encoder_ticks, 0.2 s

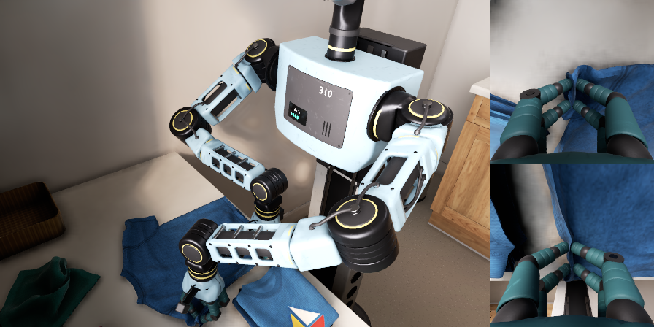R joints 54 16 -98 113 -129 88 10, 256 19 13, 0 0 -100, 0 -100 0, 0, tips 19 -10 128, 19 5 127, -19 8 128, -19 -9 128. L joints 77 22 -107 81 -99 67 0, 479 78 13, 0 0 -100, 45 -89 0, 1, tips 19 10 128, 19 -7 128, -19 -9 128, -19 7 128. Torso joints 715. Base. Camera 728 520 759, -51 -65 -56, -79 61 3
2659,2230,935,3333,580,3052,2163,0,19,-10,128,19,5,127,-19,8,128,-19,-9,128,2930,2295,826,2971,921,2806,2046,1,19,10,128,19,-7,128,-19,-9,128,-19,7,128,715,0,0,2048

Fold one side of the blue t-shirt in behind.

2659,2232,934,3335,578,3052,2163,0,19,6,120,19,-17,113,-19,-18,113,-19,18,113,2931,2293,827,2970,922,2808,2048,0,19,-6,120,19,18,113,-19,17,113,-19,-18,113,715,0,0,2048
